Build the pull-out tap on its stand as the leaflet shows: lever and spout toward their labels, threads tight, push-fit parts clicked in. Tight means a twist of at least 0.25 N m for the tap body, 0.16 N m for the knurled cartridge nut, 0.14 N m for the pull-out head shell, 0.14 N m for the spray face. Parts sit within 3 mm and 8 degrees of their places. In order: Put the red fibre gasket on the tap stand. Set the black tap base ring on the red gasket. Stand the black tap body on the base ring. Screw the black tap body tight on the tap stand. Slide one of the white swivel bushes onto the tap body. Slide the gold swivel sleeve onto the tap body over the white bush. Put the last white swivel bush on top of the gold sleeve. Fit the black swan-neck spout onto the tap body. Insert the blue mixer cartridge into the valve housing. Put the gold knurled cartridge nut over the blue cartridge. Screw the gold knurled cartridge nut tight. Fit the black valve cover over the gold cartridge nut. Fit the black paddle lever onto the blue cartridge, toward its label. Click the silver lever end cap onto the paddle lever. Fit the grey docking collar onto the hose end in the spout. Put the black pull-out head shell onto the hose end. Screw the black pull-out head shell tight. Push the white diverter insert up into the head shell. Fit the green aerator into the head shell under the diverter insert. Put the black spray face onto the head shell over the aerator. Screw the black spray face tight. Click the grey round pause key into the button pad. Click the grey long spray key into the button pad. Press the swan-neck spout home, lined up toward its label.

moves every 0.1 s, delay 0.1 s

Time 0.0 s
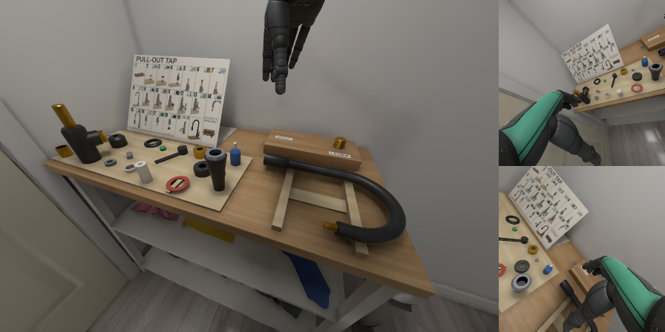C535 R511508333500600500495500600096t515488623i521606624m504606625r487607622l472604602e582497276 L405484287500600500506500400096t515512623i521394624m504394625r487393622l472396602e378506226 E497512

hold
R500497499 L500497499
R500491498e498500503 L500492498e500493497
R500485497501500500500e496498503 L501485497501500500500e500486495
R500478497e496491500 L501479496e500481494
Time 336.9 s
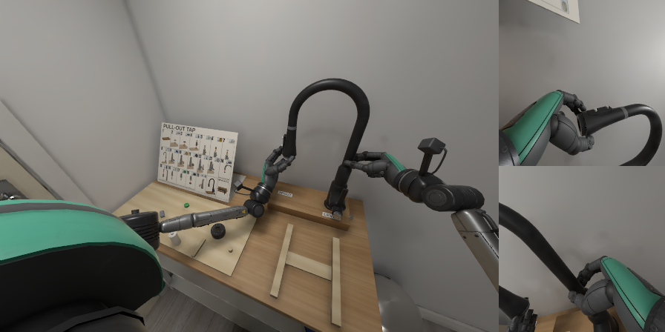C536 R575575356432540562566497575019t526530623i523565625m509563624r490543556l478542551e589586228 L529574376576436510512499401045t515484624i524423626m506424626r490460566l479461559e429583307 E532531

Li500506500
Lt500492499i499504499m500505499
Lt501479496i499510498m500511498r500500497l500500498
Lt502469492i498515496m500515496l501500497
Lt502469492i498516496m500515496r500500497
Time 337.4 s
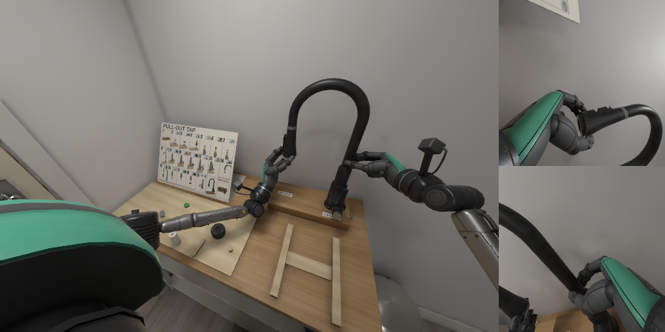C536 R575575356432540562566497575019t526530623i523565625m509563624r490543556l478542551e589586228 L529574376576436510512499401041t515482624i524426626m506426625r490460564l478461558e429583307 E532531

Lt502468491i498518495m500516495r500500497l501499497
hold
Li498517496r500500497l500500498
Rt501541477 Lr500500497l500500498
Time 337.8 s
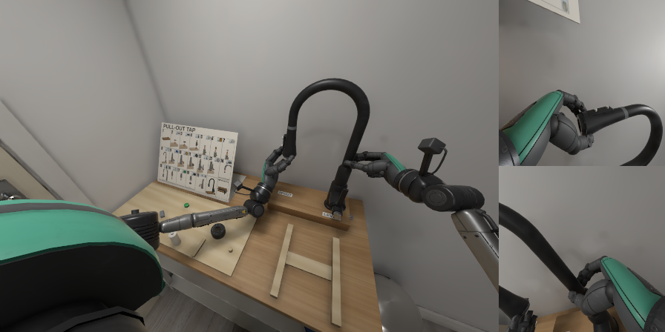C536 R575575356432540562566497575019t526530623i523565625m509563624r490543556l478542551e589586228 L529574376576436510512499401040t516482624i524427625m506427625r491460561l479460555e429583307 E532531

hold
Lr499499498l500499498
L501500500500496500500
L501499498501481500500
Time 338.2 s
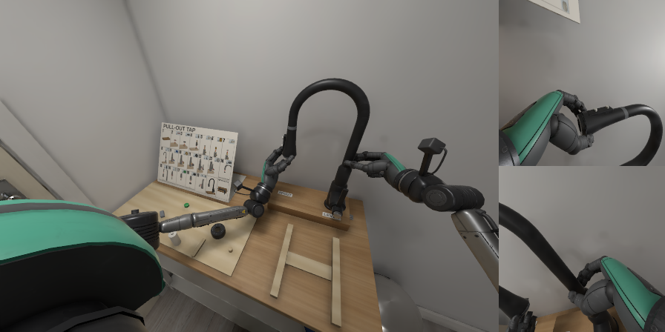C536 R575575356432540562566497575019t526530623i523565625m509563624r490543556l478542551e589586228 L529574376576436510513499401040t516482624i524427625m506427625r490459558l479459552e429583307 E532531

L502499496500465500500r500499499l500499499
L503499496500457500500e544532477
L501500496499458500500t497471492i498520495r500499499l500499499e549525481
L499500497499473500500
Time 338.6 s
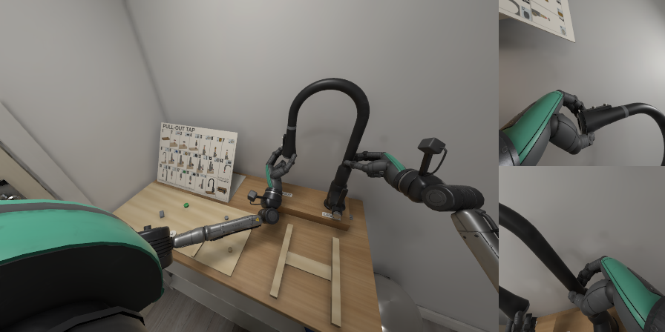C536 R574575356432540562566497575019t526530623i523564625m510563624r490543556l478542551e589586228 L530574375564436543555499416038t521479624i523424626m505428625r490458557l478458551e444594299 E532531

L497500498500487499500t492473492i499522494r500499499
Lt491472492
hold
L496500498501498500500t494480495i499515496m501509497
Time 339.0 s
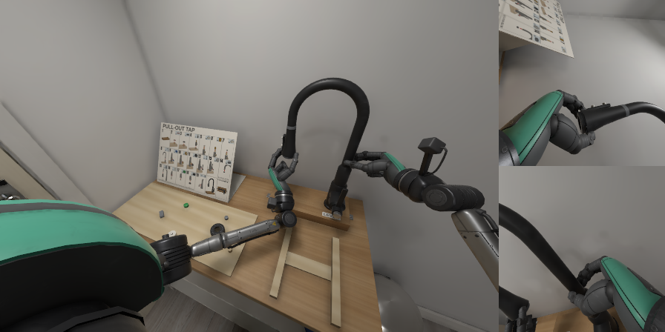C536 R574575356432540562566497575019t526530623i523564625m509563624r490543556l478542551e589586228 L530574375556437553567497426037t520479624i523424626m505429625r490457556l478458551e448595298 E532531

L498501499500500501500t498494499i500504499m500503499
L500502500500501501500t501500500i500499500m500499500
Lt501501500i500498500m500498500
L499504500t500501500i500498500m500498500
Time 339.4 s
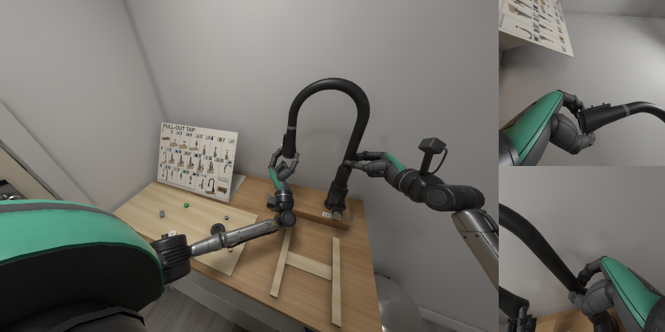C536 R575575356432540562566497575019t526530623i523564625m509563624r490543556l478542551e589586228 L531574376558438553566497425040t520481624i523423626m505428625r490457556l478458551e447595298 E532531

L499509500t500502500i500498500m500498500
L500515501t499505500i500495500m500493500r500501502l500501501
L501518501t496511500i500490499m501488500r500501504l501502503
L501516501t495510500i500493499l501502506
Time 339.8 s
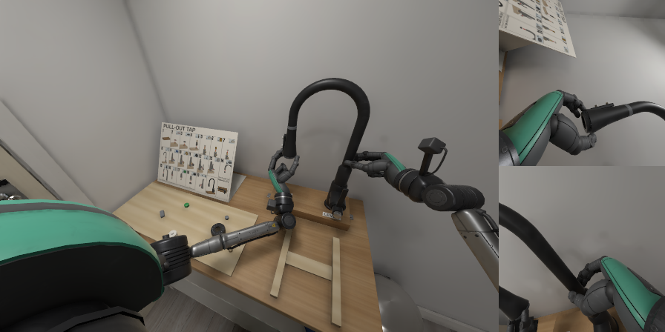C536 R575575356432540562566497575019t526530623i523564625m509563624r490543556l478542551e589586228 L531578376557437553566498425051t520485624i523418626m505422625r490458557l478459552e449596298 E532531

L500510501t496505500i500497499m501494500r500501506l500500504
Li500501500m501498500l500501502
Lr500501505l500500502
Lt499500500r500500502
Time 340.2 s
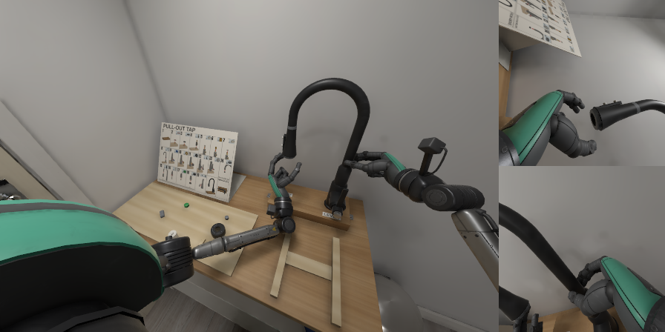C536 R575575356432540562566497575019t526530623i523564625m509563624r490543556l478542551e589586228 L531582376557437553566498425064t516493624i523413625m506414625r490459563l478460556e449596297 E532531

Lr500500502l500500502
hold
hold
L500500500
Ll501500501
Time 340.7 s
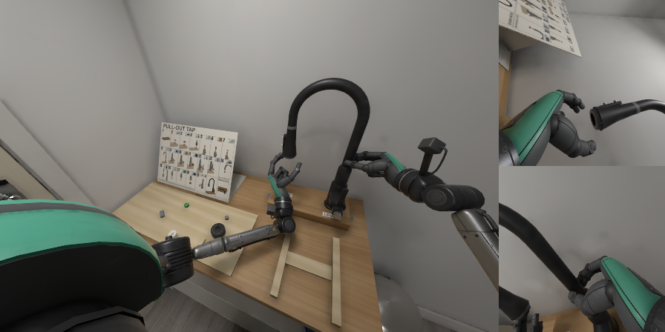C536 R575575356432540562566497575019t526530623i523564625m509563624r490543556l478542551e589586228 L531582376557437553566498425064t515493624i523414625m506414625r490460566l478460559e449596297 E532531

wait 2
L501500501
Lt500502500i500497500m500498500r500501501
Lt500508501i499490501m499493501r499501516l501503507
Lt500515500i498484500m499486501r498487541l500499528
Lt500516499i498486499m498484500r497457552l496474546
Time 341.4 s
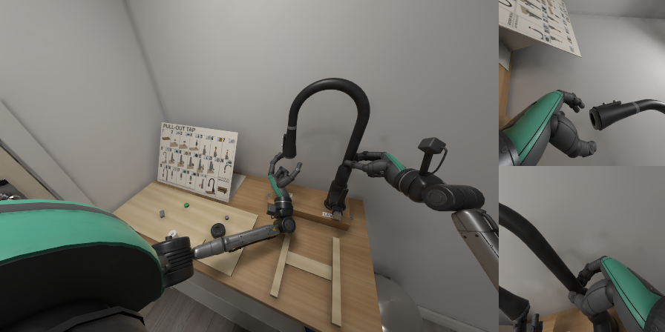C536 R575575356432540562566497575019t526530623i523564625m509563624r490543556l478542551e589586228 L531582375557437553566498425077t515499625i523405626m506409626r490462578l480463565e449596297 E532531

Li499492498m498488499r498435535l492439534
Ll493441512
Rt502542478 Lr500479499l498467497
Lt500501500m500499500r500492498l500489496
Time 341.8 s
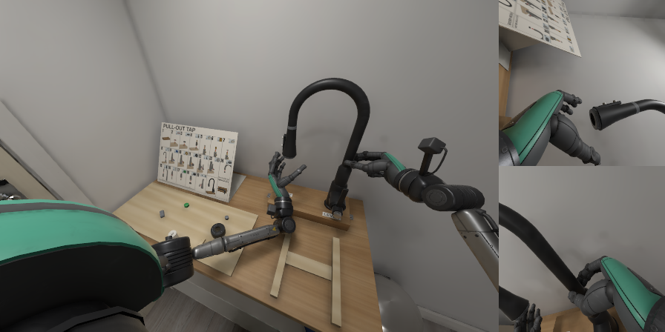C536 R575575356432540562566497575019t526530623i523564625m509563624r490543556l478542551e589586228 L531582375557437553566498425096t515511623i521396625m504394625r487398623l472403606e449596297 E532531

Ll500494497
hold
hold
L496502495496501494500t500497501i500503501m500503500r500503500l500503502
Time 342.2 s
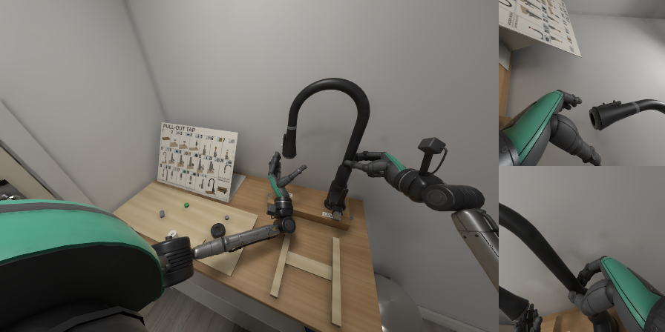C536 R575575356432540562566497575019t526530623i523564625m509563624r490543556l478542551e589586228 L531582375557437553566498425096t515512623i521396625m504394625r487394622l472396603e449596297 E532531

L492503488493502487500t500491502i500509501m500509500r500509500l500508504
L488503482490502480500t500489501i500511500m500512500r500512500l500509504
L485500480489501475500t500488500i500510499m500512500r500512500l500508503
L480499478490501470500t500490500i500509500m500512500r500512500l500506503
